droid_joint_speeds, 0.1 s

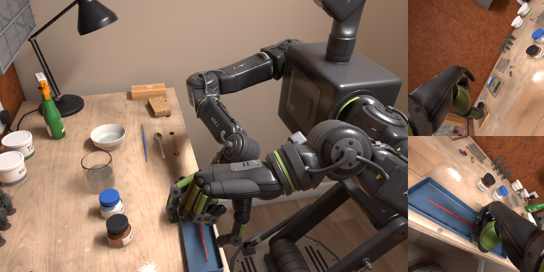R joints 83 -13 -92 86 47 -99 98, 424 162 12, 0 -7 -100, 100 -5 0, 0, tips 18 33 106, 20 53 108, 6 44 65, -10 42 58, -21 41 52. L joints 108 91 -77 117 77 -58 2, 467 418 272, 51 23 -83, -83 40 -39, 39, tips 15 -10 115, 15 -84 117, 6 -44 74, -10 -41 66, -21 -39 59. Torso joints 376. Camera 521 726 651, -17 -81 -57, -98 21 0

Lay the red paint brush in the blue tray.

[0.00, 0.00, 0.00, 0.00, 0.00, 0.00, 0.00, 0.93, 0.000, -0.015, -0.001, 0.001, 0.024, -0.007, 0.000, 0.000, 0.000, 0.000, 0.000, 0.000, 0.000, 0.000, 0.000, 0.00, 0.00, 0.00, 0.00, 0.00, 0.00, 0.00, 0.59, 0.000, 0.000, 0.000, 0.000, 0.000, 0.000, 0.000, 0.000, 0.000, 0.000, 0.000, 0.000, 0.000, 0.000, 0.000, 0.000]
